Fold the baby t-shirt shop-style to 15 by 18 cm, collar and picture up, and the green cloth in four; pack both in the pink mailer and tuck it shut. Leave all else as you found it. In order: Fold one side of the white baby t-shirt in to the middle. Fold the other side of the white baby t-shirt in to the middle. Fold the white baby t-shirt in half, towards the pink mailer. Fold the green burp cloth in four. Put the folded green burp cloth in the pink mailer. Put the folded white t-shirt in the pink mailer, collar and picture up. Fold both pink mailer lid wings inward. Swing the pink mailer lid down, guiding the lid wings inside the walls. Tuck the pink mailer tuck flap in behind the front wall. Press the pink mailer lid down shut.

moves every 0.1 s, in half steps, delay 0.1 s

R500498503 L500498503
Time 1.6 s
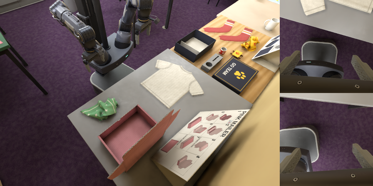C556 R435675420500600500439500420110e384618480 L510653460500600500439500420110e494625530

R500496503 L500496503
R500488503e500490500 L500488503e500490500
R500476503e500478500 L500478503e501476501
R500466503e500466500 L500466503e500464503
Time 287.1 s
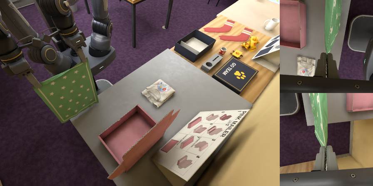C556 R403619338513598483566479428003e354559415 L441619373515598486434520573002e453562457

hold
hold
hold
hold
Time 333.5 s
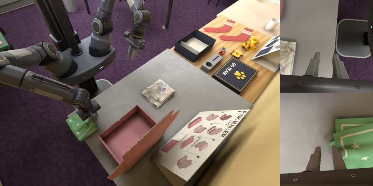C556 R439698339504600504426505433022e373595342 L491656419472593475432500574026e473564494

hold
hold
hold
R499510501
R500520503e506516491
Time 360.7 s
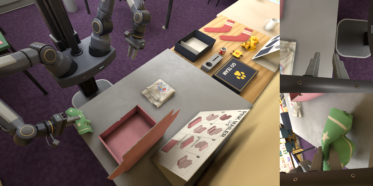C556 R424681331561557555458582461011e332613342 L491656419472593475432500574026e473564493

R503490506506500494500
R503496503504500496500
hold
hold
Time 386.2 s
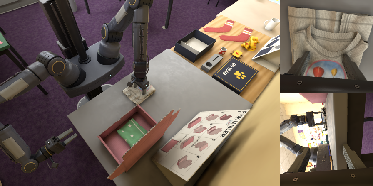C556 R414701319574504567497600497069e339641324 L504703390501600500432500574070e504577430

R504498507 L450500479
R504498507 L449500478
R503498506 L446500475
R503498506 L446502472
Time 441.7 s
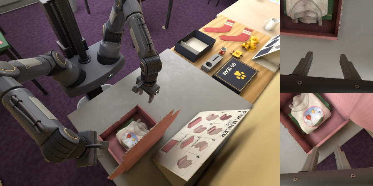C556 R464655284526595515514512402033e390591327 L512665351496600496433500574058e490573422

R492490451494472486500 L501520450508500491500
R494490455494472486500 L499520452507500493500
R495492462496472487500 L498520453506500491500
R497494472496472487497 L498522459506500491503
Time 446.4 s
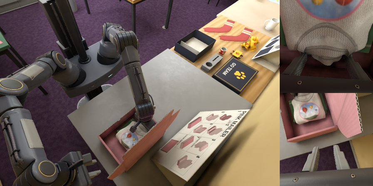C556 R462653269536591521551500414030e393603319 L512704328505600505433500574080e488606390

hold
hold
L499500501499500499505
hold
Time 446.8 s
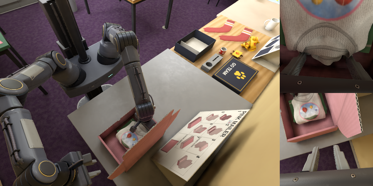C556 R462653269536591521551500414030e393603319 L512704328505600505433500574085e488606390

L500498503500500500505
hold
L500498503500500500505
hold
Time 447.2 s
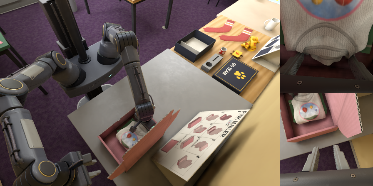C556 R462653269536591521551500414030e393603319 L512704328505600505433500574095e488606390

L500498503500500500505
hold
L500500503500500500505
hold
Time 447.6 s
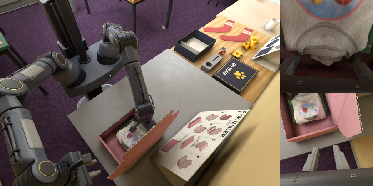C556 R462653269536591521551500414030e393603319 L512704328505600505433500574105e488606390

hold
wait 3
L500494503
L500488503
L500482503
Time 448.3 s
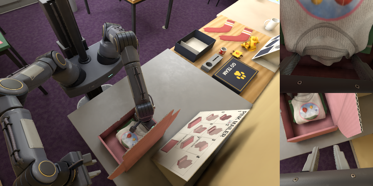C556 R462653269536591521551500414030e393603319 L512704328505600505433500574110e488606390

L500478503
L500472503
L500470503500500500496
L500468503499500501500
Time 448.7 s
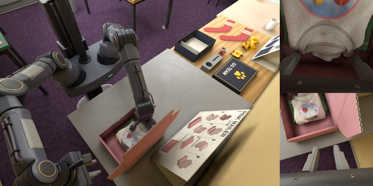C556 R462653269536591521551500414030e393603319 L512699328505600505433500574110e487604391

L500466503497500503492
L501458504497500503500
L501454504497500503496
L501452504497500503500
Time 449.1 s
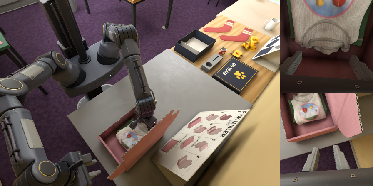C556 R462653269536591521551500414030e393603319 L512694328504600504433500574102e488600394

L501452504497500503496
L500454503497500503500
L500460503497500503496
L500470503497500503500
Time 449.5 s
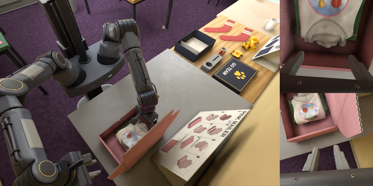C556 R462653269536591521551500414030e393603319 L512684328502600502433500574094e488595397

L500480503497500503500
hold
L501496504
hold
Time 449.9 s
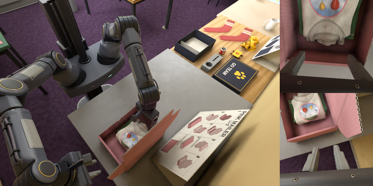C556 R462653269536591521551500414030e393603319 L512679328500600500433500574090e489593399

hold
L506492506496498504493
L513482510490494510485
L523470517490494513500
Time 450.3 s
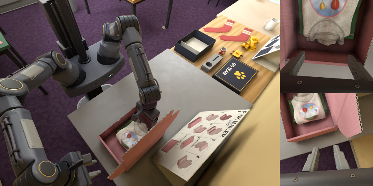C556 R462653269536591521551500414030e393603319 L513678329498600498432500573090e490593400

L530462521490494513478
L536454524490494513500
L540452525489494511491
L539454524489494511500
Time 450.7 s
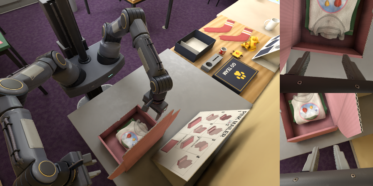C556 R462653269536591521551500414030e393603319 L520670333490599491429499570061e496589407

L537458522490494513494
L536464518489494511500
L534470514489494509494
L531472511490492507500
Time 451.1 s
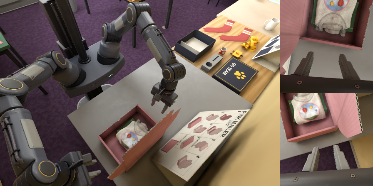C556 R462653269536591521551500414030e393603319 L526663336483597484426498567054e502586414

L533472512490492507494
L534472511490492507500
L533474509490494507494
L528478508490494507500
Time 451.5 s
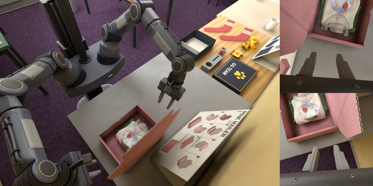C556 R462653269536591521551500414030e393603319 L533657338479595476423499563042e506585418

L524482507490494504494
L517486505490492504500
L510490504492492506500
L506494503493496504500
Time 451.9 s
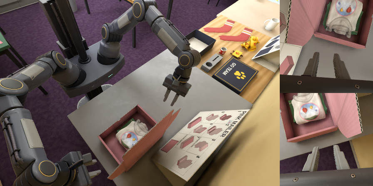C556 R462653269536591521551500414030e393603319 L538654339477592468419500559030e509585422

hold
hold
hold
R500494503 L497496503e494498492
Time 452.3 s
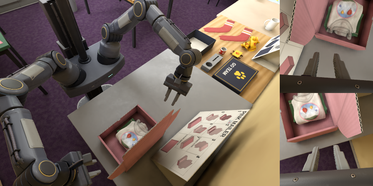C556 R462653269536591521551500414030e393603319 L539653339476591465419501558030e510585423

R500482503e503492497 L497484503e494488492
R499466504e503476497 L499466501e500472494
R499452504e504462499 L500450503e501462496
R500444503e508458500 L500446503e501460496
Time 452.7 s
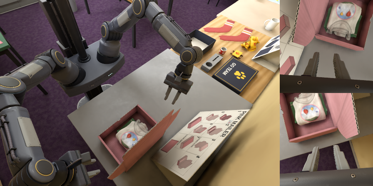C556 R462648269536591521551500414030e393601319 L539648339476591465419501558030e509582423

R500446503e508460500 L500448503e501460496
R500454503e506462497 L500454503e501460496
R500460503e503462497 L500460503e501462496
R500456503e504460499 L499456501e503460497
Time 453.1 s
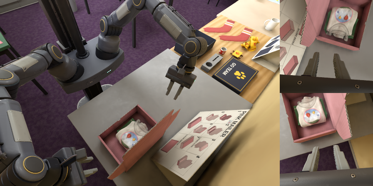C556 R463638269536591521551500414030e394592319 L539638339476591466419501558030e509573423

R499456504e504460499 L497458503e503462497
R499464504e503464497 L499464504e504464496
Re501476496 L500480503e503476494
L500494503
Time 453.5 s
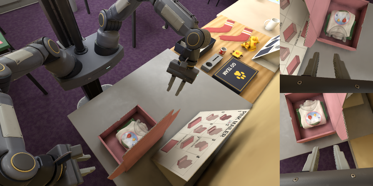C556 R462630269536591521551500414030e393583319 L539631339476591465419501558030e509564423

R499500501
hold
hold
hold
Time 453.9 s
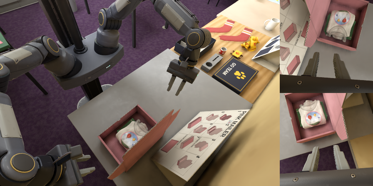C556 R462631269536591521551500414030e393581319 L539631339476591465419501558030e509562423

B507500500
B520500500
B533500500
B537500500
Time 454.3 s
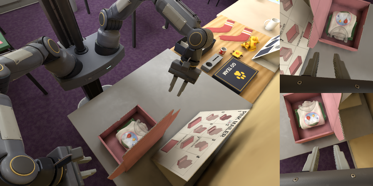C556 R465630266537591521550499414030e395582317 L542630336476591465419501558030e511563420

B530500500
B517500500
hold
hold
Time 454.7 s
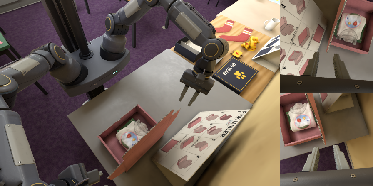C556 R473631257536591521551500414030e403581308 L550631327476591466419500558030e519562412

hold
hold
hold
hold
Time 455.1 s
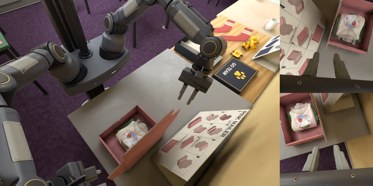C556 R473631258536591521551500414030e403581308 L549631328476591466419501558030e519562412

hold
R499496504
hold
hold
R503506506 L497506500
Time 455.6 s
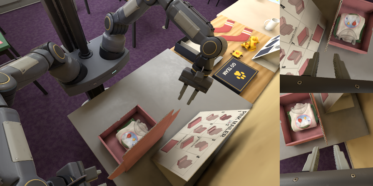C556 R473630258536591521551500414030e403581308 L549631328476591465419501558030e519562412

R506514508 L494512497
R509524511 L491524494
R512530514 L490530490
R514534517 L489536489
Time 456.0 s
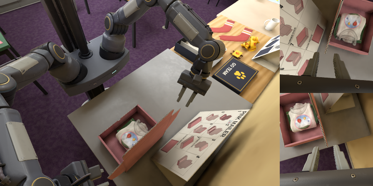C556 R474634259536591521551500414030e403582308 L548634326476591466419501558030e519563411

R514534517500500500497 L489534489500500500497
R514534514 L489532489
R513532513 L490530490500500500495
R511530511500500500495 L490530490
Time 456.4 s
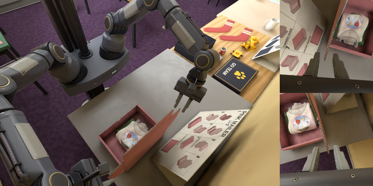C556 R477642262536591521551500414030e402583307 L546642323476591466419500558025e520566408

R511528508500500500494 L491530492500500500497
R511526508 L493528493
R510522510500500500497 L494522494499500501497
R509518508 L493518496
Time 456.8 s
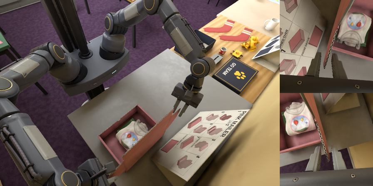C556 R480648263536591522551500414019e403585306 L544648321476591466419500558019e520568405

R506514506499500499497 L494514497500498500497
R504510507 L496510499
R501506504 L497506500
R500502503500500500500 L499502501
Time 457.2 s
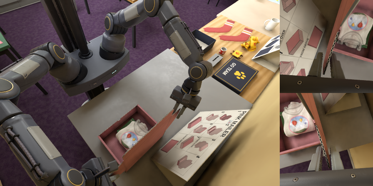C556 R481651264537591521551500414016e403586306 L543651320476591466418500558016e521570404

R500500503
hold
hold
R500496503500502500497 L500498503500500500497
R500498503500504500500 L500498503500496500500
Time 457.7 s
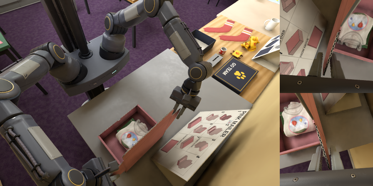C556 R481651264536591521551500414016e404586306 L543651320475591466418500558016e521570404

R499498504500510500500 L500498503500490500500
R497498503500514500500 L499498504500486500500
R496498504500516500500 L497498506499484499500
R494498506500518500500 L496498507499482499500
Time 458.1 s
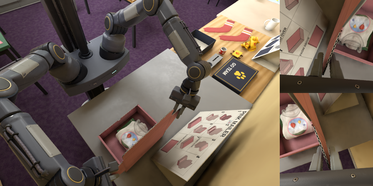C556 R481651264538591519544500410013e402585306 L543651320478591464415500552013e520569404

R494498509500520500497 L493498507500480500497
R494498509500524500509 L493498507500476500509
R496498510499526499500 L493498507500474500500
R494498511499528499500 L492498509500472500500
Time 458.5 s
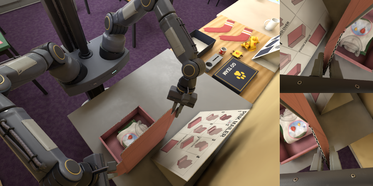C556 R480651265540591513530501405011e399581308 L542651321484591461408500538011e517565406

R494496511500530500500 L492498509499470499500
R494498511499530501500 L490498507499470499500
R497498511499530501500 L490498507500470500500
R497498514499530499500 L489498506500470500500
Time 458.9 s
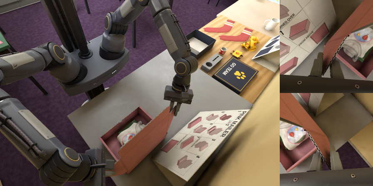C556 R479651267542591506512500401013e396575311 L541651322491591459402500521013e513560407

R499496513499528499500 L490498504499472499500
R499496513500524500500 L490498504499474499500
R503498511500520500500 L492498503500478500500
R502498510499516499500 L493498502500484500500
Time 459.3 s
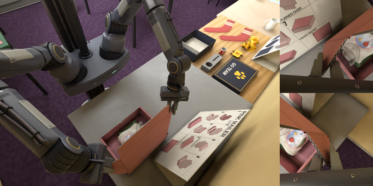C556 R478651269542591497491500400013e395569315 L539651323500591458400500500013e507557407

R502498507499510499500
L496498501499496499500
hold
hold
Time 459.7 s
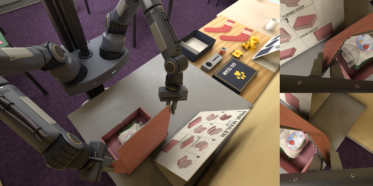C556 R478651269542591494485500401013e395567317 L538651323503591458400500494013e505556407

R500498506500504500500 L497498503500496500500
R499500507500508500500 L496500504499490501500
R497500509501514499500 L492500506499486501500
R497500511501518499500 L492500506497482503500
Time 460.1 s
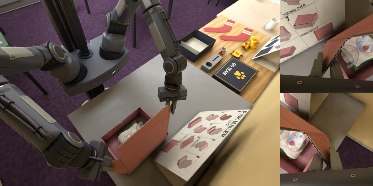C556 R478652270542591493481501402013e395567317 L538651324504590458401499490013e504556407

R497500511503522497500 L489500506499478504500
R496500513503524497500 L489500506499474504500e467494488
R497500511503524497500 L489502506499474504500
R497502514503524500500 L489502506497474503500
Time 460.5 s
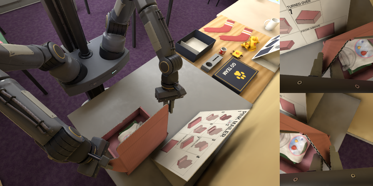C556 R477652272542590489467504406013e395564320 L536652325508590457404496474013e499554406

R499502513503524500500 L489502506497474503500
R499500513503524500500 L489500506500474503500
R497500511503526497500 L487500504500476503500
R499500513503524497500e509490511 L487500504499476504500
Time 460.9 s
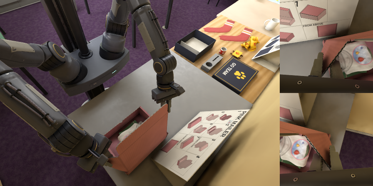C556 R477652274540590484451506413013e397561323 L534652325513590458410493457013e493553404

R499500513501524499500e509490511 L489500503497474503500
R499500513503524500500e513488513 L489500503499474501500
R499500513504522499500 L489502503500476503500
R500500511503520497500 L490500504499478504500
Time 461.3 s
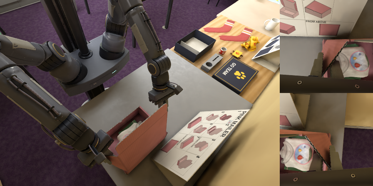C556 R476653275539590480439509421013e399558326 L532653325518590460418491444013e486553402

R500498508501518499500 L493500504499482501500
R500498508500514500500 L494500503499486501500
R500498506500510500500
L500498503500496500500
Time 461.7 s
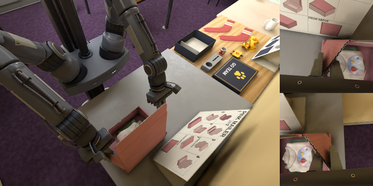C556 R476653277537590477430511430013e401556328 L530653326521590462426489434013e481553400

hold
L500498503
hold
R500498506 L497500500500504497500
R500498508499502501500 L493500499501508496500
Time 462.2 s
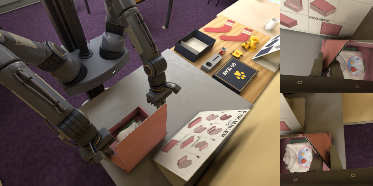C556 R476653277537590476428511431013e402556328 L530653326521590462427489433013e480553399

R502498513496502504500 L490500499
R506498514494502503503 L489498497501502496503
R507498515494502503500 L489500497503500494500
R509498514494502506506 L486500495504498493506
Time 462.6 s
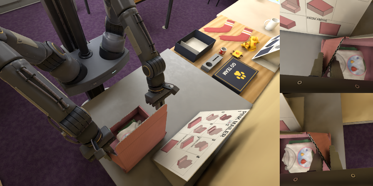C556 R477653278535590474428508432013e403554330 L529653325522590462424491435013e479554399

R510498515494502506500 L486500495506498494500
R512498517494502506500 L487498493506498494500
R512500517494502506500 L487500493506498494500
R513500515494502506504 L487498493504496496504
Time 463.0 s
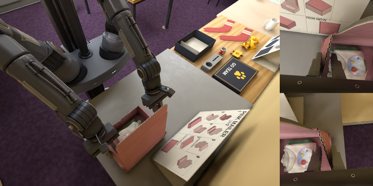C556 R478653281532590470426504432019e407553333 L526653323526590466424497435019e473555396

R512500514 L487500493503498497500
R510498513500502503503 L490498493501498499503
R509498511 L490500493
R510498510 L491498494500500500500
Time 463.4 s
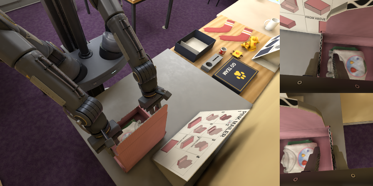C556 R480653283529590468426500433027e411552335 L524653322529590468426500433027e469557394

R510498510 L490498493
R513498510501498501503 L491498492501502501503
R513498510 L491498492
R513498510 L493500493
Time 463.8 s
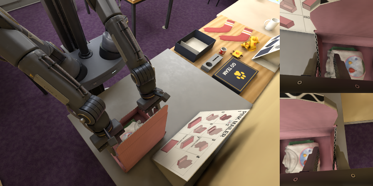C556 R482653284528591468425500434030e413552335 L522653320529591469426501433030e468558393

R510500510 L491500494
R509500508 L493500493500500503500
R509500508 L494498494
R509498506503500500500 L496498496
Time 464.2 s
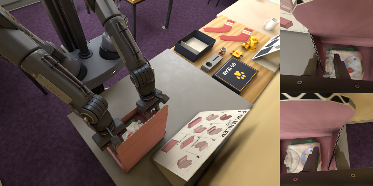C556 R483653285527591469425499433030e414552335 L522653319529591469426501433030e467559392

R506498506
hold
hold
R500498503499498499503 L500498503499502501503
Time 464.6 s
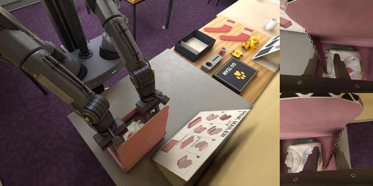C556 R484653285527591469425500434030e414553335 L521653318528591470426501433030e467559392

R497498500500498500506 L501498504499502501506
R493498499 L506498508
R491498497501500499504 L506500511499500501510
R490498496 L507500513
